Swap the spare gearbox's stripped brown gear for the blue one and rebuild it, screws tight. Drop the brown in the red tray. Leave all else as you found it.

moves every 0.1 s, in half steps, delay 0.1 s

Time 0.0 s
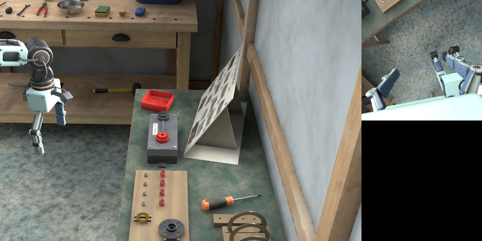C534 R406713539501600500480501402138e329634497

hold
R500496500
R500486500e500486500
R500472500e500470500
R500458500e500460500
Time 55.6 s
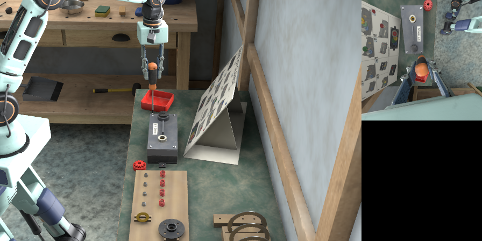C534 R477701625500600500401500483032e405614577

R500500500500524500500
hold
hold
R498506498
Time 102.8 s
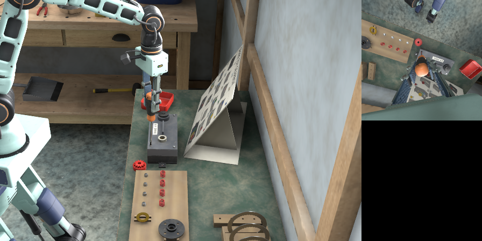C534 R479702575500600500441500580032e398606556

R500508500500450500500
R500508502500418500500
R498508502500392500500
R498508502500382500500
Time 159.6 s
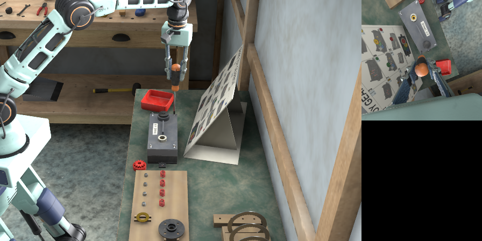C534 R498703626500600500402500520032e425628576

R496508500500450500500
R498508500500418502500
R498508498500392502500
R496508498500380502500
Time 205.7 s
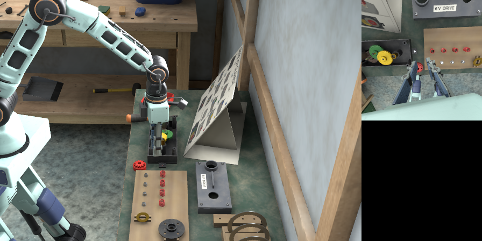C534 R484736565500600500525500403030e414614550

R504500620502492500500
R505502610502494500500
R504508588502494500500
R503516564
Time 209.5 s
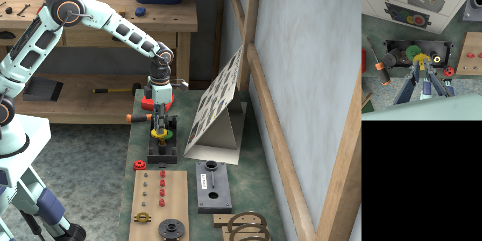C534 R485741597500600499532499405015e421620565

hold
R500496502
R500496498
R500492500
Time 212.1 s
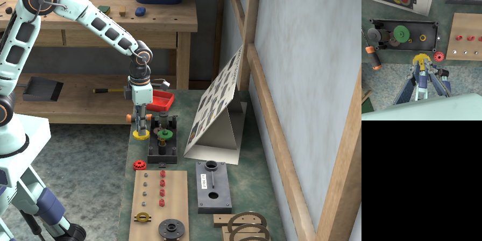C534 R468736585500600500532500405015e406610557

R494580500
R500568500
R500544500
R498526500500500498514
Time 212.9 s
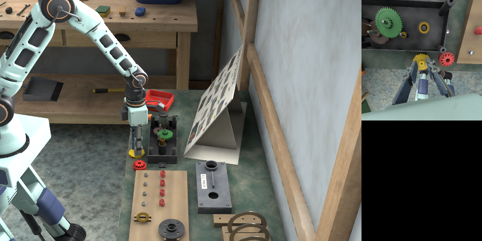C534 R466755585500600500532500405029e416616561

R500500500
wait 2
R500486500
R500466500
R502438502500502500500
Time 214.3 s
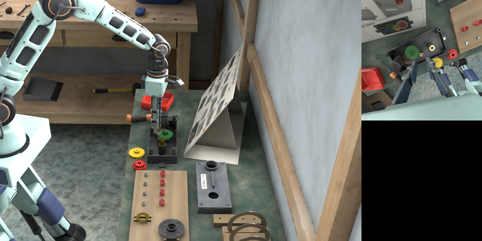C534 R484734599499600500480500402029e415617566

R533534522500528498500
R517534511
R504526504500502498500
R498514500
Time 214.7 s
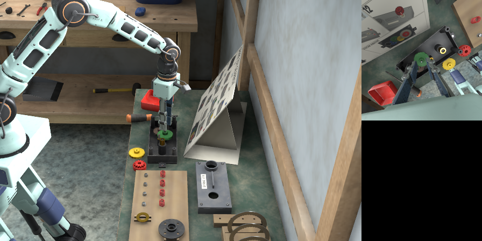C534 R490741604499600500463500407029e422624572

hold
hold
R500500500
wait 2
R500512500
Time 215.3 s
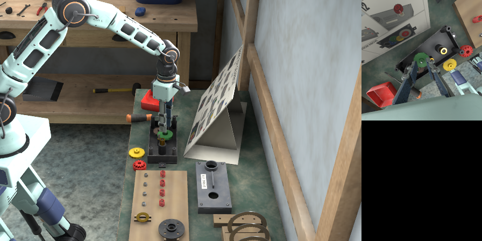C534 R490742604500600500463500407029e423625573

R500524502
R500530502
R500524502
R500514500
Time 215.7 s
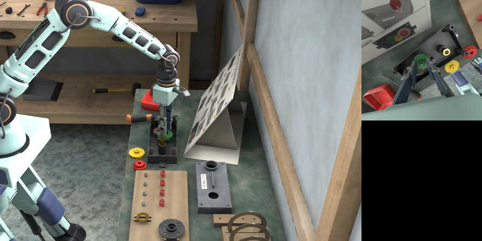C534 R490747604500600500463500407029e424626573

hold
hold
R500500500500500500471
hold
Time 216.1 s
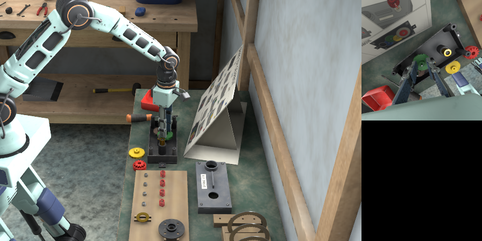C534 R490748604500600500463500407029e425627574

hold
hold
hold
hold
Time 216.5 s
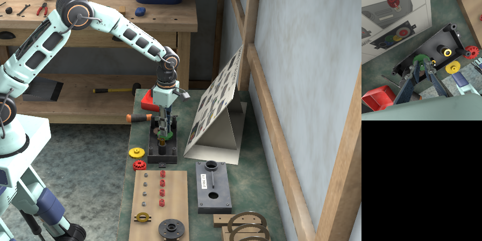C534 R490748604500600500463500407015e425627574

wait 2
R500488500
R500476500
R500468502
R502470504
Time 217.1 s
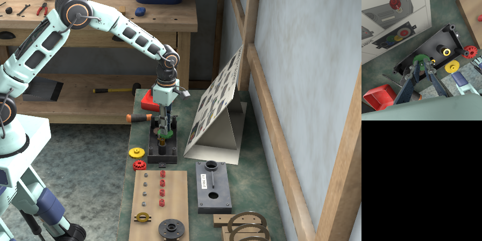C534 R490745604500600500463500407015e424626573

R502482508
R504494508
R504500508
R504498508
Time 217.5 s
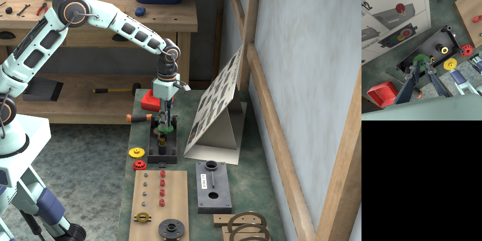C534 R490741605499600499463499407015e423625573

R502496508
R502496510
R504494510
R504494510
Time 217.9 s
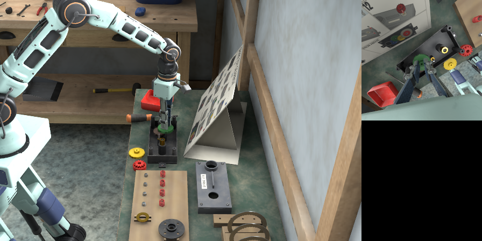C534 R490741605499600499463498407015e423625574

R504494510504500498500
R502496510
R500498502
hold
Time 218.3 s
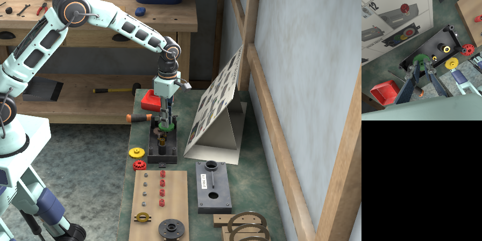C534 R491740607500600500463500407015e423625574

R500496500
R500492500
R498486498
R494480494
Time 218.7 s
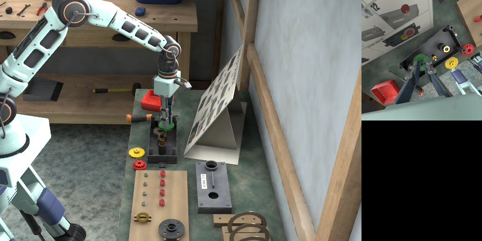C534 R491739607500600500463500407015e423625573

R481482483
R466488470
R458494462
R458498462
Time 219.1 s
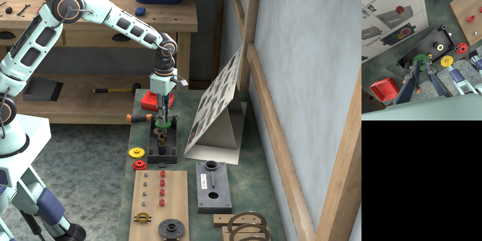C534 R487736603500600500463500407015e418620571

R469500474
R481500483
R492500492
hold
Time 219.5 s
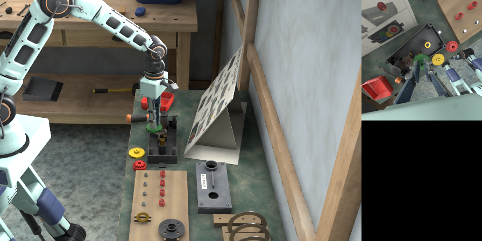C534 R480735597500600500463501407015e413616567

hold
R494492504
R484484509
R463484522
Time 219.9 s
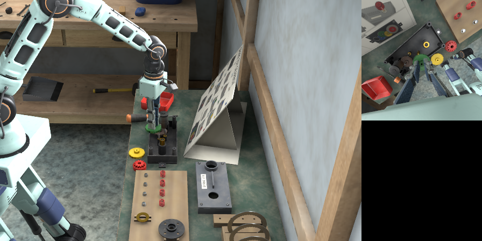C534 R479735597500600500463500407015e413615567

R446494535
R444512537
R453534530
R473558517
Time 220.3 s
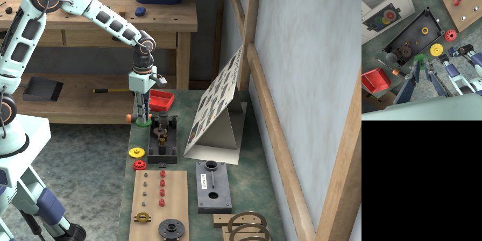C534 R469734603500600500463500407015e407612568

R488576507
R498576502
R498562500
R498540500
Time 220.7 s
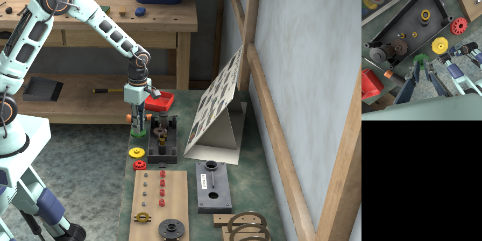C534 R466749605499600500463500407015e412617573

R500524500500500498515
R502512500
hold
hold
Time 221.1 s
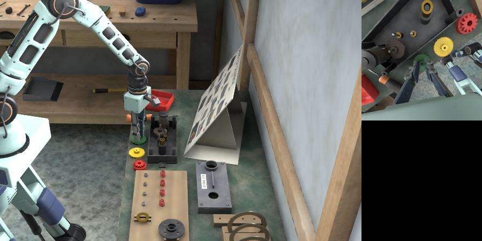C534 R466755605500600500463500407018e415620575

hold
hold
R500486500
R500468500
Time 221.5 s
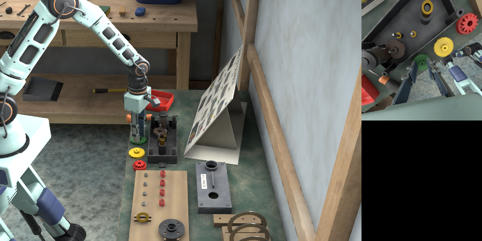C534 R466755605500600500463500407030e415620575

R500438500
R500416500
R504410504500498500500
R512418507500494502519
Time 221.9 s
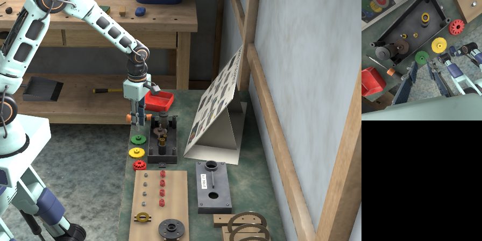C534 R466740605501600500463501407030e409614571

R533442518500484502500
R554468531500472502500
R572488542498464502500
R578498548500460500500
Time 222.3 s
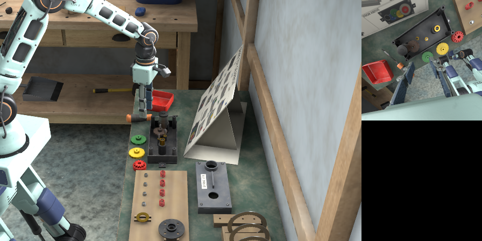C534 R474729611500600500478500402049e408613570

R568506543500464500500
R550512530500474498500
R527514517502486498500
R510514507
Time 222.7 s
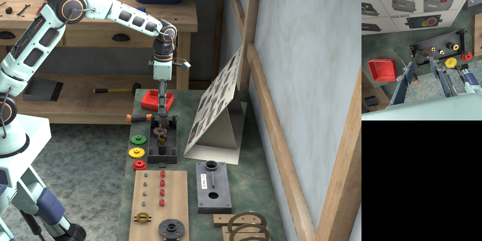C534 R487730619500600499501499400049e420623575

R504510502
hold
hold
hold
hold
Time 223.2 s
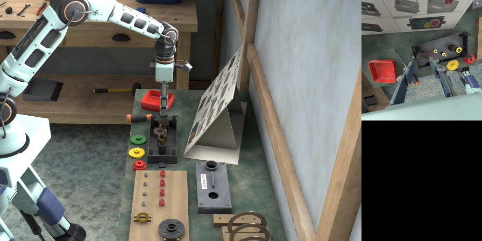C534 R488732619500600500502500400049e421624575

R498510500
R498522500
R500532500
R500536502
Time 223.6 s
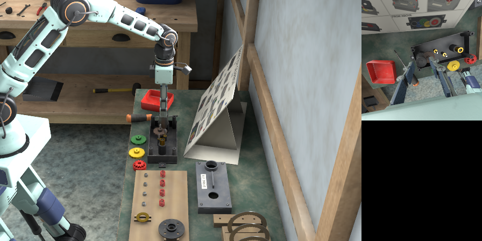C534 R488735619500600500502500400049e422625576

R498532502
R498520502
R500510500
hold
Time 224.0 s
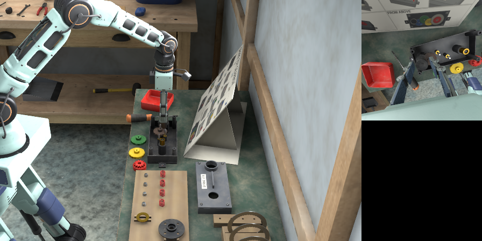C534 R487741620500600500502500400049e424627577

hold
R500500500500500500460
R500500500500500500460
R500500500500500500460
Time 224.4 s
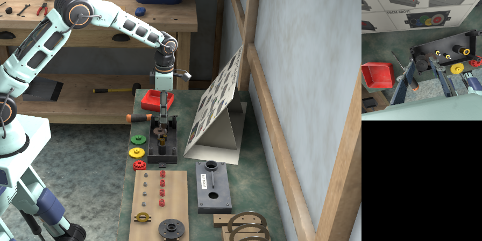C534 R487741620500600500502500400045e424627577

R500500500500500500460
hold
hold
hold
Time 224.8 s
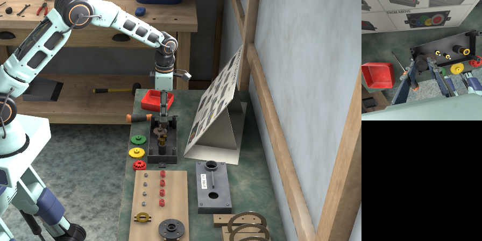C534 R487741620500600500502500400035e424627577

hold
R500486500
R500468500
R500442500
R504426504
R519432513
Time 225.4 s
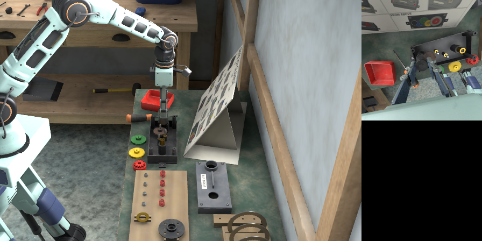C534 R487735620500600500502500400035e422625576

R535448526
R554476543
R569494553500498500500
R565516549
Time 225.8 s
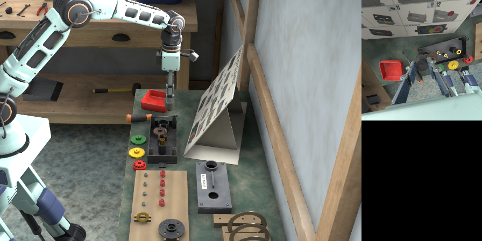C534 R495723625500600500502500400035e425629578

R552530537
R531554522
R515574511
R504576504
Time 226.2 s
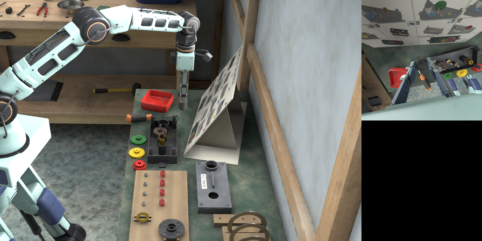C534 R505730634499600500503500400035e434644586

R500562500
R500542500
R498528498500500500514
R500510500
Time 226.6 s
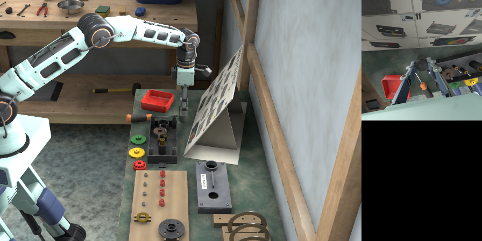C534 R506744634500600500503500400035e436649587

R500502500
hold
hold
hold
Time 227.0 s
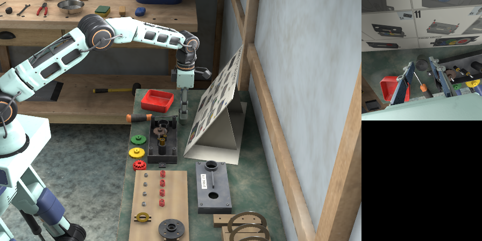C534 R506746634500600500503500400049e436650587

R500484500
R500466500500500500480
R496448496
R487444489
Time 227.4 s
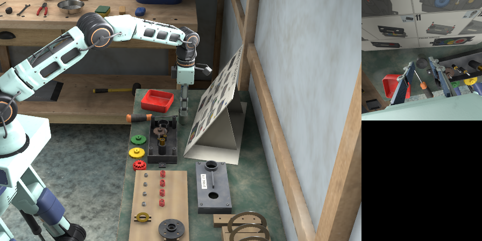C534 R506741634500600500503500400043e436648587

R470462469
R451488448
R434508431
R426516424
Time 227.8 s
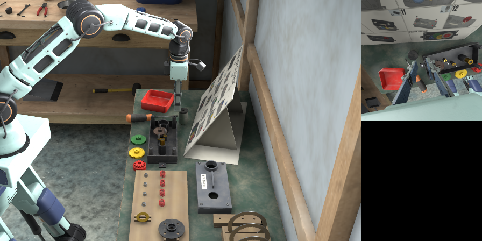C534 R498735626500600500503500400029e430636581

R432520431
R447522447
R471524471
R490520491
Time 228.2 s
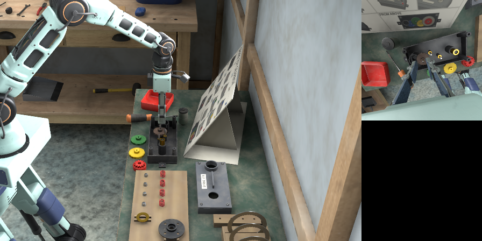C534 R485739612500600501503501400029e422624573

R498514498
hold
hold
hold
hold
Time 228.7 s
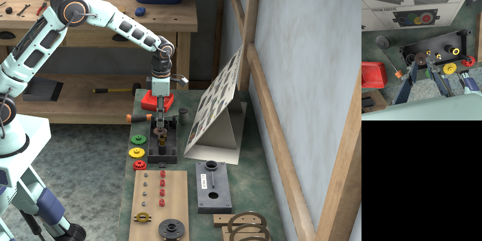C534 R485742612500600500503500400029e422624573

R500510500
R500520500
R500528502
R500532502
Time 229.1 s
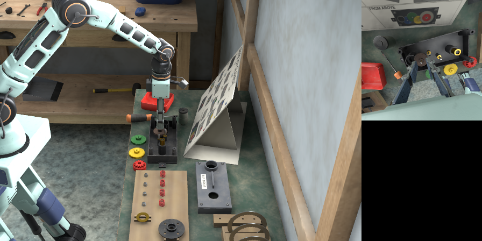C534 R485745612500600500503500400029e423625573

R500528500
R500518500
hold
hold
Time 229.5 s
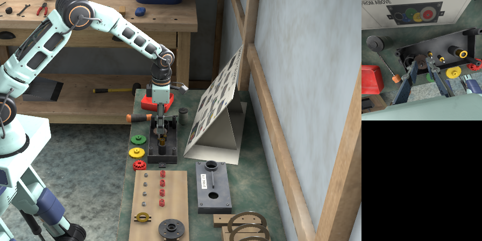C534 R485750612500600500503500400029e425627575

R500500500
R500500500500500498471
hold
hold
hold
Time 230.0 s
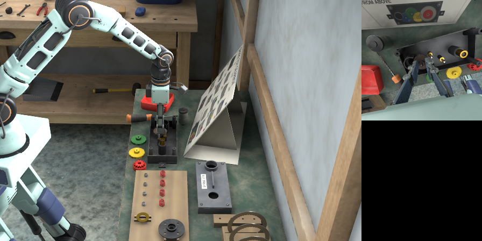C534 R485750612500600500503500400018e425627575

hold
hold
hold
hold
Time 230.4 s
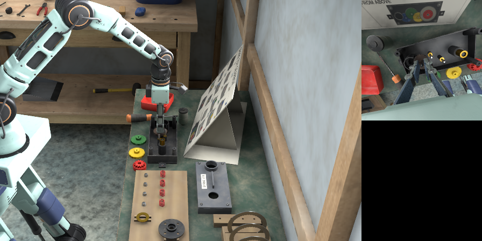C534 R485750612501600500503500400016e425627575

R500490500
R500476500
R500464500
R500460500
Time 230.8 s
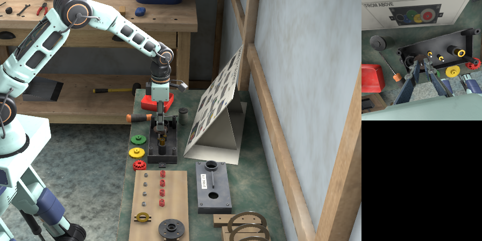C534 R485746612501600500503500400016e424626574

R500470506
R500486510
R500496510
R500498508
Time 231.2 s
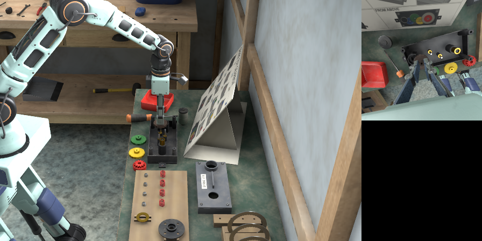C534 R485741613500600500503500400016e422624574

R500498508
R500498508
hold
R498496506
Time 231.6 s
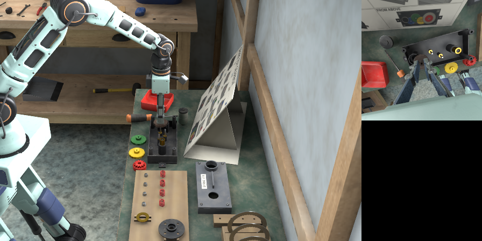C534 R485741614500600499503499400016e422624574

R498496508
R500496508
R500496508
R500496508
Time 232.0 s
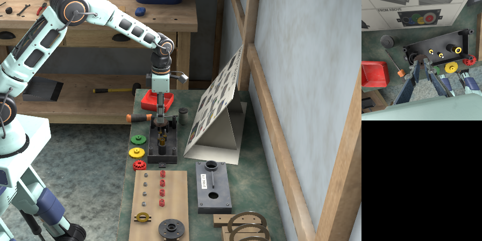C534 R485740615500600499503499400016e422624575

R500498502
R500496502
R500494502
R500492502
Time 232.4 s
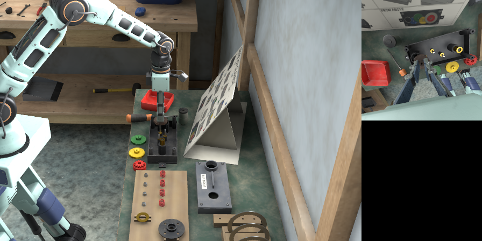C534 R485740616501600500503500400016e421624575

R498484506
R499476514
R498478538
R495486562
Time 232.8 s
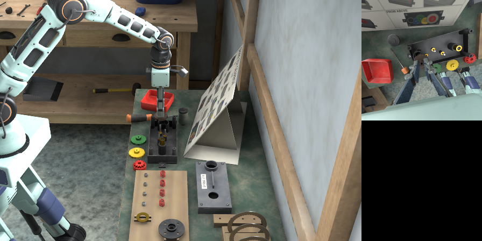C534 R485735618501600500503500400016e420623575

R494498574
R495506570
R496508550
R498506532
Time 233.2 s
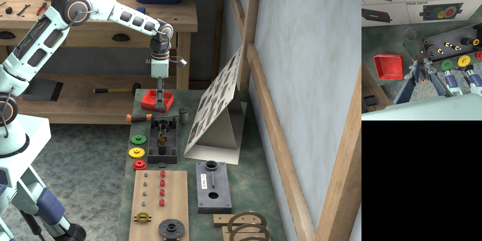C534 R483735633500600500503500400016e421627582

hold
R500500504
hold
hold
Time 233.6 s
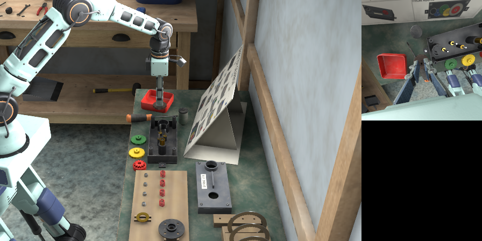C534 R483736636500600500503500400016e421629584

hold
R499502516
R498506534
R495510564
R494512590
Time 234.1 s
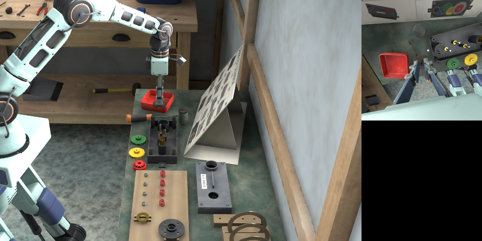C534 R483736639500600500503500400016e422631586

R491514605
R493518604500502500500
R494528582
R497540558
